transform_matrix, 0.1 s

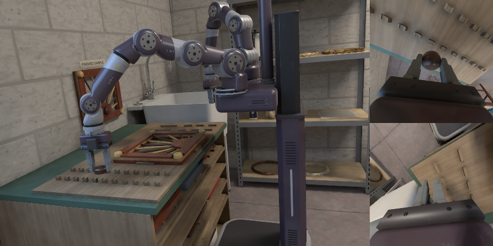R 284 -327 156, -1 0 -100, 29 96 0, 14. L 457 520 84, 1 1 -100, -95 -30 -1, 46. Base. Camera -188 1314 435, 36 -90 -22, -93 -35 -10
right matrix: -0.957 0.290 -0.007 0.284 0.290 0.957 0.002 -0.327 0.007 0.000 -1.000 0.156; gripper: 0.014
left matrix: 0.302 -0.953 0.010 0.457 -0.953 -0.302 0.007 0.520 -0.004 -0.012 -1.000 0.084; gripper: 0.046
base: 0.000 0.000 0.000

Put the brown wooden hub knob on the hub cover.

right matrix: -0.957 0.290 -0.007 0.284 0.290 0.957 0.004 -0.327 0.007 0.001 -1.000 0.156
left matrix: 0.359 -0.933 0.002 0.439 -0.933 -0.359 0.001 0.468 0.000 -0.003 -1.000 0.092; gripper: 0.036
